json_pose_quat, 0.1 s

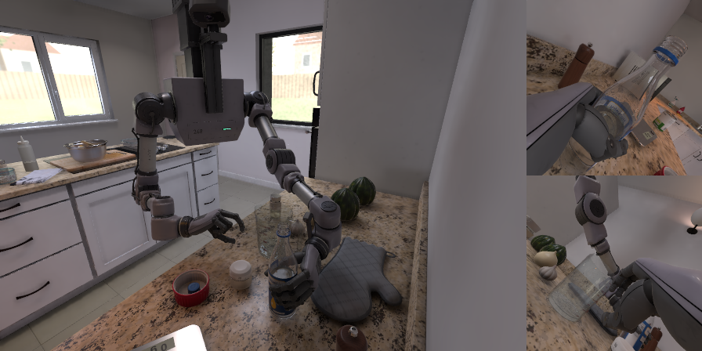R 432 -75 1048, 55 64 -54, 19 53 83, 37, tips 15 20 124, 23 73 125, 5 73 126, -11 41 66, -27 37 59. L 656 -87 1045, -29 -91 -30, -95 32 -3, 39, tips 16 -16 123, 23 -70 124, 5 -71 125, -14 -78 122, -36 -83 109. Base. Camera 1023 -336 1467, -81 49 -33, 52 85 0
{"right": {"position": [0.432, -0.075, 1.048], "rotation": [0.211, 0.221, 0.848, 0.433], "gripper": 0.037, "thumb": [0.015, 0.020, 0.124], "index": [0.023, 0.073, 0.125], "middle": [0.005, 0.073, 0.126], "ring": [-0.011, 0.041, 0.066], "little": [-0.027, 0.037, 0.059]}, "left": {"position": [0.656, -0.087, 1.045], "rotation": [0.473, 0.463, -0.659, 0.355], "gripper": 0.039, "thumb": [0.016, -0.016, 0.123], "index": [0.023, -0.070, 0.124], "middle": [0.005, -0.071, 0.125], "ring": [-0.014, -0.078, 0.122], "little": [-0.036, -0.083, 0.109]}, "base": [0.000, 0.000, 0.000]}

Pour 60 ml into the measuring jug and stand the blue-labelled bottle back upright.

{"right": {"gripper": 0.038, "ring": [-0.012, 0.041, 0.066]}, "left": {"position": [0.656, -0.086, 1.045], "rotation": [0.472, 0.464, -0.661, 0.354], "gripper": 0.024, "thumb": [0.018, -0.047, 0.116], "index": [0.021, -0.052, 0.120], "middle": [0.005, -0.061, 0.122], "ring": [-0.014, -0.073, 0.121], "little": [-0.031, -0.081, 0.110]}}
